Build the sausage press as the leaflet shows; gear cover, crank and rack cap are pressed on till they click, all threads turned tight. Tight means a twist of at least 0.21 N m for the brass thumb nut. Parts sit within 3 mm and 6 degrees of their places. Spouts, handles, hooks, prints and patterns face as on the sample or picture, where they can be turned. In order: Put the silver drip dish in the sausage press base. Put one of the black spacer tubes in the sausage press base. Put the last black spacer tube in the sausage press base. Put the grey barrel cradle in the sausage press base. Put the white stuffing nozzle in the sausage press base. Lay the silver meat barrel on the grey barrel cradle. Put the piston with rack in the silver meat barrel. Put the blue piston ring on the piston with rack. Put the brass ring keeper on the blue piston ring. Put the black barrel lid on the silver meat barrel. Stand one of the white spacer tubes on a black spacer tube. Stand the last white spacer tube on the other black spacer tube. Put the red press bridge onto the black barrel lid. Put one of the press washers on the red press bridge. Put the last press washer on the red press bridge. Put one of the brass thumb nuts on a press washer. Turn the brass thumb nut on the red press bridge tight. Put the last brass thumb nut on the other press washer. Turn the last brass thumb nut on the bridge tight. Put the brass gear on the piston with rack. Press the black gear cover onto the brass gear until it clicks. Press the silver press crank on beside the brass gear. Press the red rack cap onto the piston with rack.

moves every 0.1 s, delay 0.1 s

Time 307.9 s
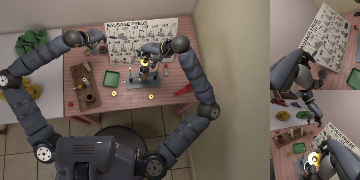C574 R508709343476592470428504569023t517520607i517572608m506545563r490543556l478542551e576702283 L451721371500600500439500421036t515488624i515419625m506457574r490460566l478461560e367683312

R500523500e506509495
R500531500e507514494
R500535500
R500531500
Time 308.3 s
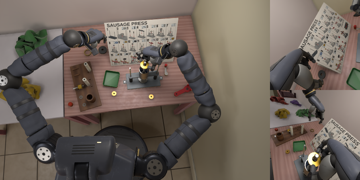C574 R508718343476593470428504569023t517520607i517572608m506545563r490543556l478542551e578705281 L451720371501600500439500421036t515488624i515419625m506457574r490460566l478461560e367682312

R500522500
R500514500
R500509500
hold
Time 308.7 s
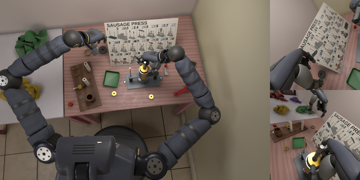C574 R508729343476593470428504569023t517520607i517572608m506545563r490543556l478542551e580711279 L451721371500600500439500421036t515488624i515419625m506457574r490460566l478461560e367683312

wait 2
R500500499
Rt499507498i501493498
Rt500502499i501498499
Rt500499500i500501500
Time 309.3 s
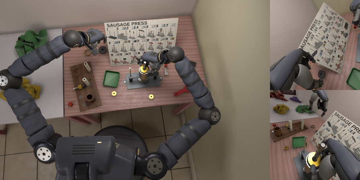C574 R508730343476593470428504569023t517520607i517572608m506545563r490543556l478542551e580711279 L451721371500600500439500421036t515488624i515419625m506457574r490460566l478461560e367683312

Rt500497500i500502500
Rt499496500i499504500
Rt499496500i499505500m500499503r500499502l500499501
Rm500500506r500500504l501497503
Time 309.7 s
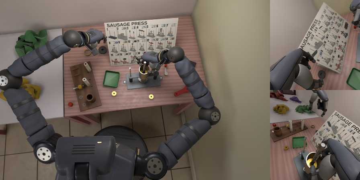C574 R508730343476593470428504569027t517518607i517574608m506545563r490543556l478542551e580711279 L451721371500600500439500421036t515488624i515419625m506457574r490460566l478461560e367683312

Rm500499507r500499504l500499503
Rm500500506r500497504l501499506
Rm500500505r500498504
Rr500498504
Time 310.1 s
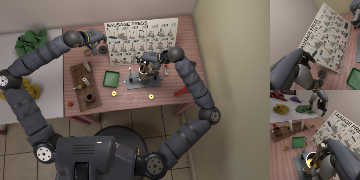C574 R508730343476593470428504569030t516516607i516578608m506543570r490541561l478540555e580711279 L451721371500600500439500421036t515488624i515419625m506457574r490460566l478461560e367683312

Rm500500502r500500502l500500502
Rm500500501r500500502
Rr500500502
Rr500500502 Lt500502501i501496501m500500505
Rl500499500 Lt500510501i503488501m499495523
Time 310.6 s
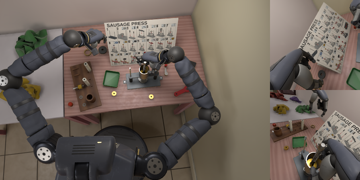C574 R508730343476593470428504569030t516516607i516578608m506544574r490540566l479540559e580711279 L451721371500600500439500421037t515489625i515418626m506457575r490460566l478461560e367683312

Lt500518500i505483501m498472544
Lt500520498i506481498m498448543
Lt500514497i506488497m498448526
Lm503462507
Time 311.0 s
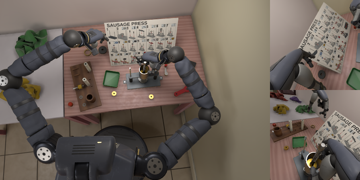C574 R508730343476593470428504569030t516516607i516578608m506544574r490540566l478539559e580711279 L451721371500600500439500421090t515509624i522398626m504412625r490460566l478461560e367683312

Lm502482501
hold
hold
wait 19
R500492500 L495505502498499498500t500490502i500501500m500504500
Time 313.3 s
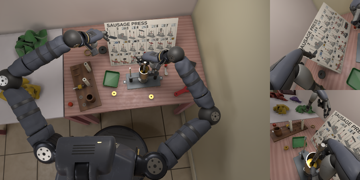C574 R508730343476593470428504569030t516516607i516578608m506544574r490540566l478539559e580711279 L451721371500600500439500421096t515512623i523399626m506394626r490460566l478461560e367683312

R500482500 L489512505496498494500t500489502i500509500m500512500
R499470500 L481523509492497488500
R498464500500500499500 L475531513489497483500t500495500m501509499
R497462498 L474539517488497482500t500497500i501500499e480533496
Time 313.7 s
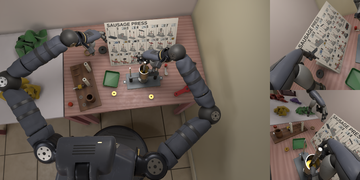C574 R508721342476593470428504569030t516516607i516578608m506544574r490540566l478539559e578706281 L446727374513599491441500419081t515502625i523408626m506405626r490460566l478461560e360692311

R494464493501500499500 L478543519489497484500t500498500i500499500m500501500e487532498
R488471483504499498500 L488545521492497489500t500495500i500501500m500502500r500500498l501500498
R481480473506499496500e503485494 L498546523495498494500t500498500i500501500r499500500l501500500
R476492467506499495500e505488492 L505544523t500497500m500503500r500500498l500500498
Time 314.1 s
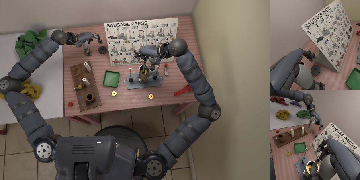C574 R504707338479594474428503569030t516516607i516578608m506544574r490540566l478539559e577699281 L439746382532592478445500417075t515497625i523408626m506408625r490460565l479461559e359705313

R473502464506499495500e505491492 L508542522500500499500t500502500m500499500r500500501l500500501
R470511461506499496500 L508536519i500499500m500499500r500500501
R468514459507499496500 L507529516
R468515457507499495500 L504519511
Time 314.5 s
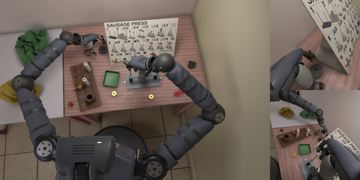C574 R494708325486597481427503568030t516516607i516578608m506544574r490540566l478539559e578697279 L442761390534591477444500417075t515498625i524408626m506408625r490460565l479461559e365712317

R468515456507499495500 L502512507
R468516457507499495500 L501506503
R468515459507499495500e486481510 L501502501
R472513464506499496500
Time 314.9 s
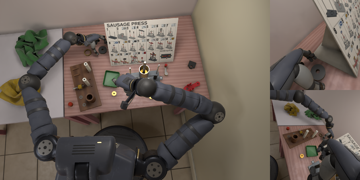C574 R479716305495600493426501567030t516516607i516578608m506544574r490540566l478539559e574691281 L444767393534591477445500417076t515498625i524408626m506408625r490460566l479461560e369716319

R478511470504499497500
R485508479503499498500
R491505487502500498500
R495502493
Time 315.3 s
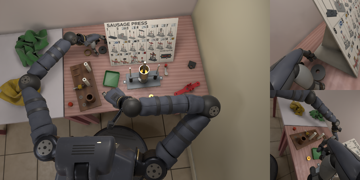C574 R470720295499600499425500567030t516516607i516578608m506544574r490540566l478539559e569686285 L444767394534591477445500417076t515498625i524408626m506408625r490460566l479461560e369716319

R498501497500500500500
R500500500
hold
hold
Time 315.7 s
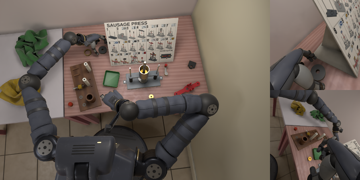C574 R469721293500600500426500567030t516516607i516578608m506544574r490540566l478539559e567685286 L444767394534591477445500417076t515498625i524408626m506408625r490460566l479461560e369716319

hold
L500506499t500496500i500503500m500505500
L500511499
L500513500t500496500i500503500m500505500
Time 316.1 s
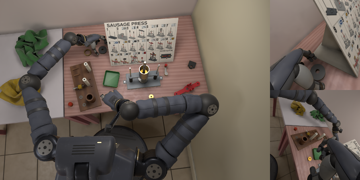C574 R469721293500600500426500567030t516516607i516578608m506544574r490540566l478539559e567685286 L444769393534591477445500417072t515497625i523409626m506410625r490460566l479461560e369716319

L501510501t500496500i500503500m500505500
L501506500t500496500i500503500m500505500
L500502499t500496500i500503500m500505501
Lt500496500i500503500
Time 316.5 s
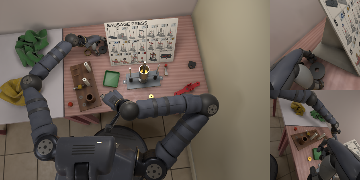C574 R469720293500600500426500567030t516516607i516578608m506544574r490540566l478539559e567685286 L444772394534591478445500417063t515492625i523413626m507415625r490460566l479461560e370718319

Lt500496500i500503500m500505501
Lt500496500i500504500m499505500
Lt500496500i500504500m499505500
Lt500496500i500504500m499506500
Lt500496500i500504500
